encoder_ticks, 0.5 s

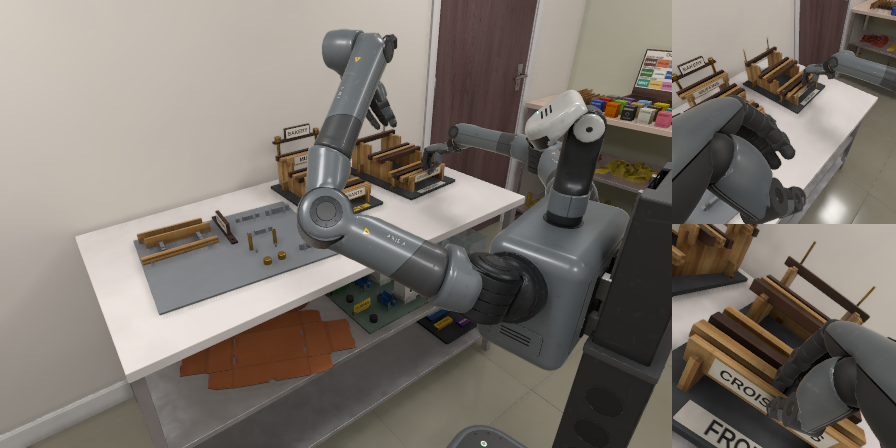R joints 66 76 -68 50 114 -38 -16, 717 -585 79, 24 8 -97, 97 -5 24, 2, tips 17 36 124, 24 55 125, 6 55 124, -13 54 121. L joints 99 56 -36 93 119 -89 47, 466 -4 447, -40 -34 -85, -76 64 10, 29, tips 17 -24 123, 26 -70 125, 6 -70 124, -15 -70 121. Torso joints 507. Base. Camera -155 806 728, 62 -62 -48, -72 -70 -3
2803,2910,1279,2622,3346,1613,1866,2,17,36,124,24,55,125,6,55,124,-13,54,121,3175,2680,1635,3103,3401,1033,2588,29,17,-24,123,26,-70,125,6,-70,124,-15,-70,121,507,0,0,2048

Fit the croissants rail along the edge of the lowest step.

2803,2910,1278,2622,3346,1612,1867,10,17,33,124,24,58,125,6,58,124,-13,57,121,3175,2680,1634,3103,3400,1033,2588,29,17,-24,123,25,-69,125,6,-70,124,-14,-71,121,507,0,0,2048
